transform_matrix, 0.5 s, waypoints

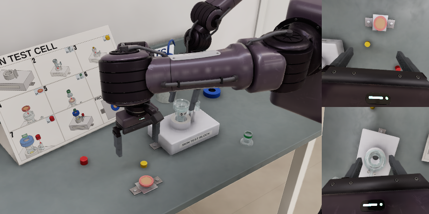R 442 18 134, -1 32 -95, 100 5 0, 67. L 431 246 108, 0 0 -100, 30 95 0, 110. Base. Camera -165 915 844, 51 -66 -56, -78 -63 3
right matrix: -0.046 0.999 -0.013 0.442 0.946 0.048 0.320 0.018 0.320 0.002 -0.947 0.134; gripper: 0.067
left matrix: -0.955 0.297 0.002 0.431 0.297 0.955 -0.005 0.246 -0.003 -0.004 -1.000 0.108; gripper: 0.110
base: 0.000 0.000 0.000

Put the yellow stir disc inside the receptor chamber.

right matrix: -0.047 0.999 -0.004 0.425 0.977 0.047 0.208 -0.068 0.208 0.006 -0.978 0.169
left matrix: -0.931 0.366 -0.006 0.432 0.366 0.931 -0.001 0.223 0.005 -0.003 -1.000 0.064; gripper: 0.064
